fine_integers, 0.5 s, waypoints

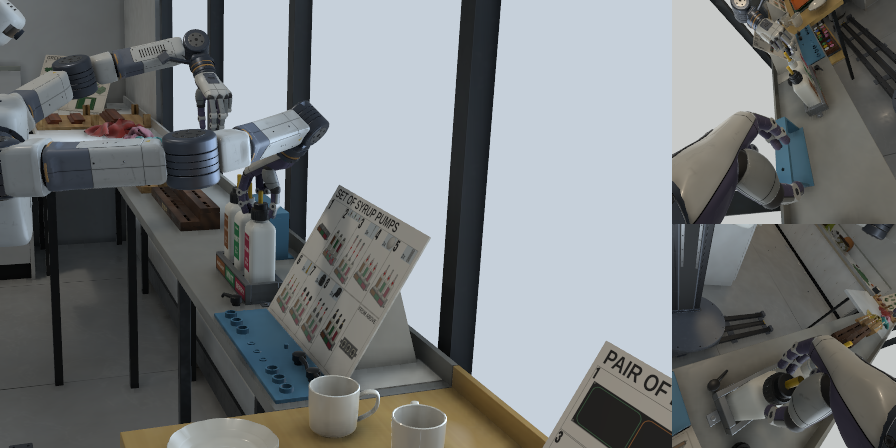R 593 -96 198, 0 0 -100, -56 83 0, 51, tips 15 14 124, 24 80 125, 6 80 125, -10 40 66, -22 39 59. L 601 385 303, 0 0 -100, -24 97 0, 52, tips 15 -13 124, 23 -81 126, 6 -81 125, -10 -40 66, -21 -39 59. Base. Camera 36 -1906 659, 36 90 -25, 93 -37 4
59280,-9560,19763,9241,-29997,-41,5068,1549,1415,12447,2370,7977,12526,612,7989,12530,-987,4002,6568,-2152,3934,5927,60062,38496,30338,3754,-31159,32,5248,1544,-1315,12432,2339,-8057,12555,611,-8071,12511,-974,-4032,6562,-2145,-3934,5940,0,0,0

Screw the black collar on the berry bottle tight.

59280,-9610,19771,9220,-30010,-31,3247,1488,2584,12332,2320,7179,12480,609,7176,12529,-989,4005,6583,-2134,3933,5930,60043,38458,30365,3755,-31159,31,5242,1532,-1336,12433,2341,-8038,12553,541,-8100,12511,-1008,-4049,6525,-2138,-3959,5899,1,-19,1
